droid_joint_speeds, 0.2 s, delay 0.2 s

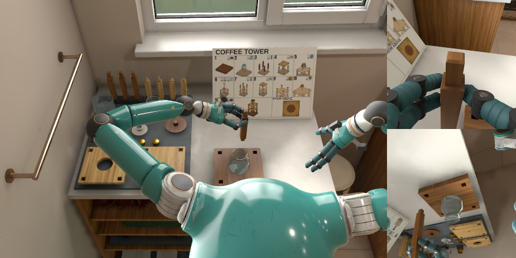R joints 58 95 7 139 -55 77 84, 328 -171 1037, 14 53 -84, -97 24 -1, 126, tips 0 -75 146, 12 74 147, -12 74 147. L joints 103 84 -80 119 -40 21 -144, 506 58 970, 23 -87 -43, -97 -24 -2, 15, tips 0 17 144, 12 -15 146, -12 -16 146. Torso joints 388. Base. Camera -471 96 1971, 67 10 -74, 11 -99 -4

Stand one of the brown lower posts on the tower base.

[0.04, -0.02, 0.00, 0.00, 0.00, 0.03, 0.02, 0.00, 0.000, 0.000, 0.000, 0.000, 0.000, 0.000, 0.000, 0.000, 0.000, -0.01, -0.15, 0.05, -0.06, 0.07, 0.04, -0.04, 0.99, 0.000, 0.000, 0.000, 0.000, 0.000, 0.000, 0.000, 0.000, 0.000, -0.004, 0.000, 0.000, 0.00]
